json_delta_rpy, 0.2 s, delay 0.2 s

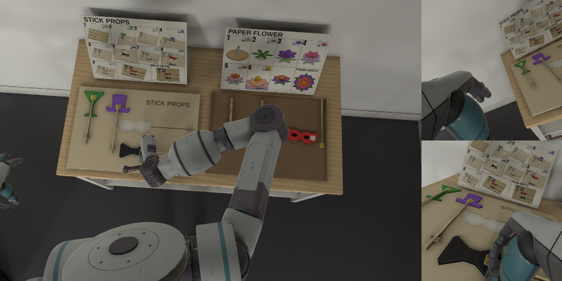R 507 57 22, 6 31 -95, 97 -24 -2, 0, tips 24 47 133, 28 63 133, 9 54 85. L 403 465 271, 0 0 -100, -100 0 0, 119, tips 21 14 152, 30 -130 154, 6 -130 154. Base. Camera 162 -167 1504, 23 -4 -97, -13 -99 1

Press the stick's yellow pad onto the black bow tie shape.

{"right": {"position": {"x": 0.2, "y": -9.1, "z": 21.6}, "thumb": {"thumb_x": -0.8, "thumb_y": -4.9, "thumb_z": 1.5}, "index": {"index_x": -1.4, "index_y": 5.8, "index_z": 0.9}, "middle": {"middle_x": 0.0, "middle_y": 0.0, "middle_z": 2.1}}}
